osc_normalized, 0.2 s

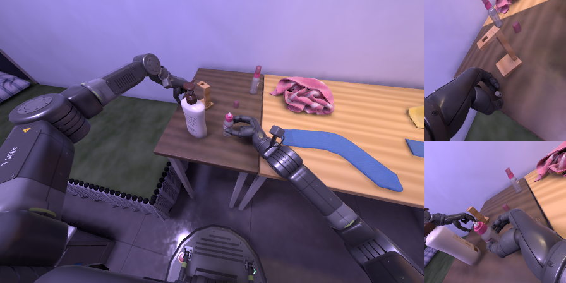R 531 7 53, 25 93 -26, 97 -26 1, 29, tips 15 21 125, 24 65 126, 7 65 125, -10 43 56, -22 42 51. L 689 231 16, 0 1 -100, -71 71 1, 27, tips 15 -26 124, 24 -68 125, 6 -68 125, -9 -40 66, -21 -39 59. Base. Camera 165 13 458, 57 11 -81, 14 -99 -3

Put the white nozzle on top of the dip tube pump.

[0.000, 0.000, 0.000, 0.000, 0.000, 0.000, 0.71, 0.000, 0.000, 0.000, 0.000, 0.000, 0.000, 0.000, 0.000, 0.000, 0.000, 0.000, 0.000, 0.000, 0.000, 0.000, 0.001, -0.002, -0.003, 0.000, 0.000, 0.000, 0.43, 0.000, 0.000, 0.000, 0.000, 0.000, 0.000, 0.000, 0.000, 0.000, 0.000, 0.000, 0.000, 0.000, 0.000, 0.000, 0.000, 0.000, 0.000]
